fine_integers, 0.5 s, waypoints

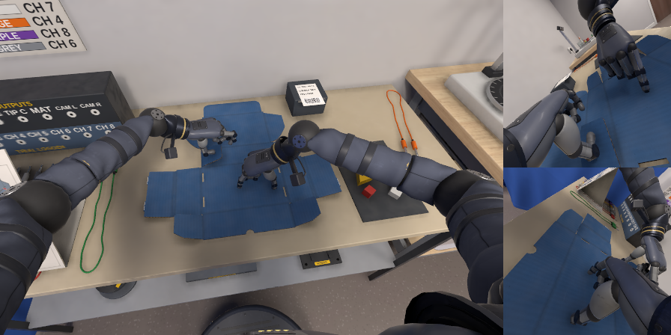R 487 -82 16, 1 0 -100, 18 98 0, 58, tips 15 -3 125, 15 95 126, 6 44 74, -10 40 66, -21 39 59. L 626 0 33, 5 -34 -94, -15 93 -34, 29, tips 16 -16 107, 16 -77 107, 6 -44 75, -10 -40 67, -22 -39 60. Camera 121 -11 617, 58 -9 -81, -15 -99 0
48749,-8237,1619,2909,31230,68,5763,1494,-310,12467,1473,9523,12615,580,4383,7439,-1010,4027,6625,-2137,3909,5949,62613,17,3268,-2455,30581,-5374,2912,1639,-1628,10678,1605,-7731,10748,604,-4350,7473,-978,-4034,6662,-2166,-3911,5986

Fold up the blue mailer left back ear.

48717,-8315,1116,2907,31268,-19,355,1603,3284,12334,1686,6228,12483,681,4391,6921,-1006,4024,6100,-2046,4015,5485,62626,-895,1337,-2472,30572,-5388,2898,1662,-1634,10677,1605,-7742,10752,605,-4351,7482,-981,-4035,6671,-2150,-3913,5990
